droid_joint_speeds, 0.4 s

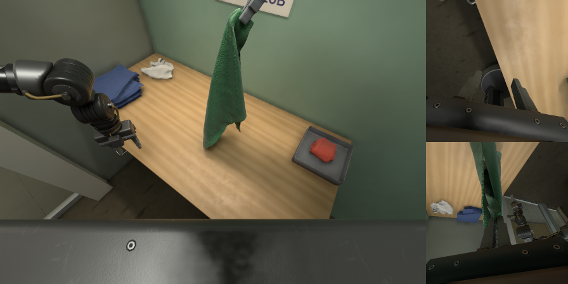R joints 125 26 -92 84 -68 45 78, 539 -73 1381, 0 58 -82, -100 0 0, 4. L joints 104 48 -118 125 -70 -2 5, 421 317 1008, 0 -1 -100, 35 -94 1, 59. Torso joints 834. Base. Head 0 57. Camera 120 -1 1518, 54 0 -84, 0 -100 0

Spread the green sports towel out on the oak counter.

[0.00, 0.00, 0.00, 0.00, 0.00, 0.00, 0.00, 0.99, 0.00, 0.00, 0.00, 0.00, 0.00, 0.00, 0.00, 0.46, 0.000, 0.000, 0.000, 0.000, 0.00, 0.00]
